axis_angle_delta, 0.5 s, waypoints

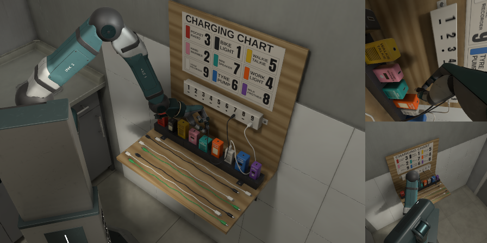R 75 -575 1004, -40 -45 -79, 61 -78 14, 1, tips 17 37 124, 16 59 126, 7 45 63. Base. Camera -923 -260 1989, 72 -16 -67, -22 -98 0

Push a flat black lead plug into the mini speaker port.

position: 0.1 -0.2 -2.2; rotation: 0.13 -0.89 -0.44 0.8; gripper: 0.0; thumb: -0.1 1.0 -0.3; index: 0.2 -1.1 -0.4; middle: 0.0 0.0 0.0
base: 0.0 0.0 0.0
